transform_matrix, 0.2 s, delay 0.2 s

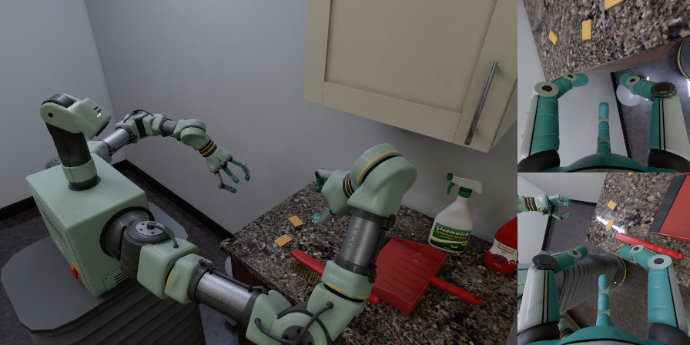R 371 -433 356, 33 60 -72, -13 -73 -67, 54, tips 0 -35 147, 30 17 147, -31 18 147. L 505 17 142, 38 -45 -81, -92 -25 -30, 54, tips 0 35 147, 31 -18 146, -31 -18 146. Camera -151 -754 810, 60 60 -53, 70 -71 -2
right matrix: 0.933 -0.134 0.333 0.371 -0.320 -0.730 0.603 -0.433 0.163 -0.670 -0.724 0.356; gripper: 0.054; thumb: 0.000 -0.035 0.147; index: 0.030 0.017 0.147; middle: -0.031 0.018 0.147
left matrix: 0.067 -0.922 0.381 0.505 -0.858 -0.248 -0.449 0.017 0.508 -0.296 -0.808 0.142; gripper: 0.054; thumb: 0.000 0.035 0.147; index: 0.031 -0.018 0.146; middle: -0.031 -0.018 0.146

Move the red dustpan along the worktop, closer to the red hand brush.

right matrix: 0.906 -0.071 0.417 0.446 -0.259 -0.873 0.414 -0.498 0.335 -0.483 -0.809 0.290; index: 0.031 0.017 0.147; middle: -0.030 0.018 0.147
left matrix: 0.067 -0.922 0.381 0.505 -0.858 -0.248 -0.450 0.017 0.509 -0.296 -0.808 0.142; gripper: 0.055; thumb: 0.000 0.036 0.147
